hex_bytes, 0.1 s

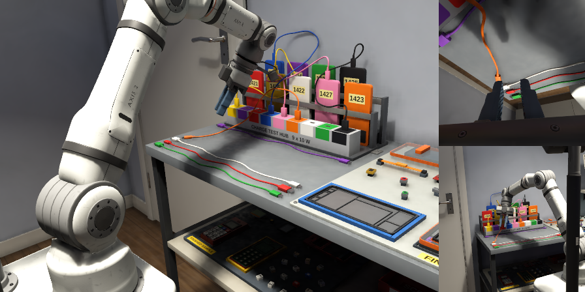R -17 284 1098, -51 86 2, 15 11 -98, 22. Base. Camera 1152, -2 34 94, 100 7 0

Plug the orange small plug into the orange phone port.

7C37B888681973787ACD2800800800
